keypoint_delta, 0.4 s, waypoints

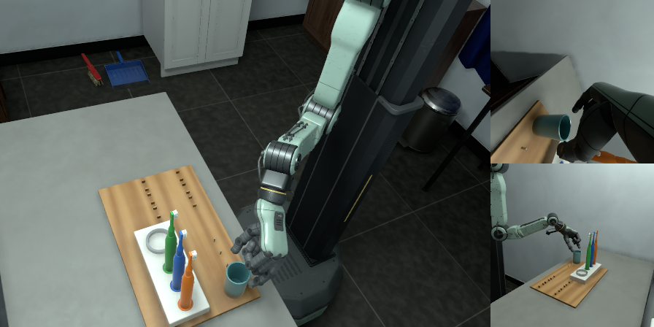R 134 877 474, -52 82 -25, 43 0 -90, 47, tips 19 11 148, 19 102 150, 8 52 90, -13 48 80. Camera 1836, 11 74 66, 99 -15 0

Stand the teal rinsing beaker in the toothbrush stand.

R492528494497500505501500497i500500500m500500500r500500500
